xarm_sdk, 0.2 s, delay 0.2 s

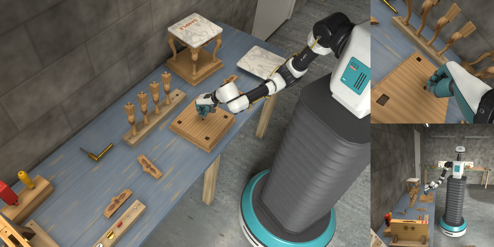R 367 -427 84, 0 0 -100, 46 -89 0, 0, tips 15 41 124, 21 51 125, 4 50 125, -12 51 122, -28 53 109. Base. Camera 950 366 1268, -32 -53 -79, -85 52 0
arm.set_servo_cartesian([367.1, -427.2, 84.3, 180.0, -0.2, 27.2])
arm.set_gripper_position(0)
arm.move_thumb(15.0, 41.0, 124.1)
arm.move_index(21.0, 51.2, 125.3)
arm.move_middle(4.0, 50.3, 124.8)
arm.move_ring(-12.3, 50.8, 121.8)
arm.move_little(-28.1, 52.7, 109.5)
base.move(0.0, 0.0, 0.0)

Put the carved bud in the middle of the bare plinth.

arm.set_servo_cartesian([359.4, -424.1, 103.3, 179.4, 1.9, 34.6])
arm.move_thumb(15.0, 40.4, 123.4)
arm.move_index(21.1, 53.0, 125.2)
arm.move_middle(3.9, 53.9, 124.8)
arm.move_ring(-12.3, 54.8, 121.8)
arm.move_little(-27.6, 56.2, 109.5)
